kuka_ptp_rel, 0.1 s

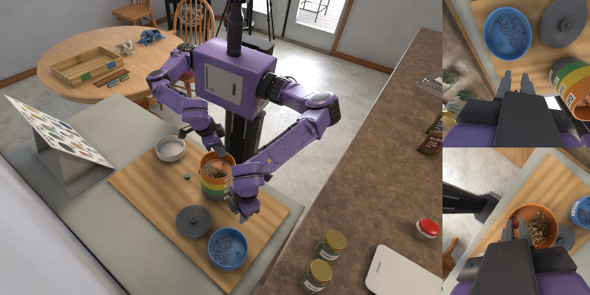R joints 93 -13 107 58 -36 -116 -21, 424 201 206, -29 29 -91, 73 69 -1, 14. L joints 128 48 44 77 -31 -100 20, 571 378 155, -1 -1 -100, -46 -89 1, 24. Torso joints 748. Base. Camera 930 533 878, -57 -38 -73, -57 82 2

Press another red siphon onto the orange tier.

R: PTP_REL {A1 0.22, A2 -0.82, A3 -0.09, A4 -1.04, A5 -0.31, A6 -0.16, A7 -0.84}
R: GRIP(0.0)
L: PTP_REL {A1 -3.74, A2 -2.58, A3 -0.50, A4 -6.94, A5 1.92, A6 0.53, A7 0.86}
